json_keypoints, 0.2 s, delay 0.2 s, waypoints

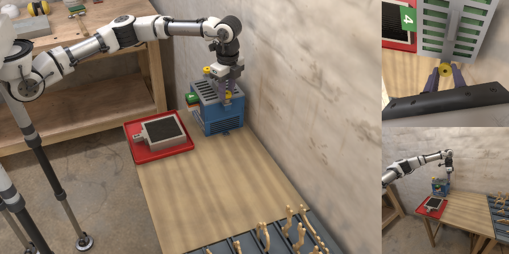R 867 -37 184, -1 -1 -100, 83 56 -1, 30. Base. Camera 653 -978 865, 7 76 -65, 99 -14 -6
{"arm": {"points": [867.7, -35.7, 303.8, 846.0, -51.0, 184.2, 887.2, -23.0, 183.5]}, "base": [0.0, 0.0, 0.000]}

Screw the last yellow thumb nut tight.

{"arm": {"points": [866.7, -36.5, 304.4, 845.2, -35.0, 184.5, 886.4, -40.5, 184.3]}, "base": [-0.5, 0.2, 0.000]}
